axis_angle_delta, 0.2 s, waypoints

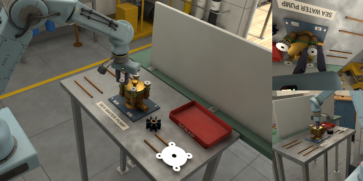R 543 -113 117, 0 0 -100, -41 91 0, 25. Base. Camera 31 -811 717, 52 61 -60, 78 -63 4

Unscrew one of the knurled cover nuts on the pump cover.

position: -0.4 -0.4 0.1; rotation: 0.00 0.00 1.00 26.0; gripper: 1.5
base: 0.0 0.0 0.0
